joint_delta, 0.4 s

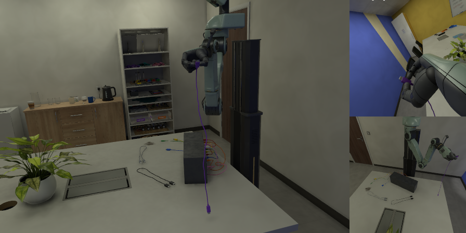R joints -62 32 140 -15 -102 77, 378 501 1485, 7 91 -42, 100 -8 0, 4, tips 23 39 129, 25 70 131, 8 54 76, -13 52 67. Torso joints 841. Base. Camera 736 1588 1574, -22 -94 -26, -97 24 -5

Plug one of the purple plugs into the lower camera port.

R500500500500500500496t501506498i501494497m500499500r500500500 B500500500
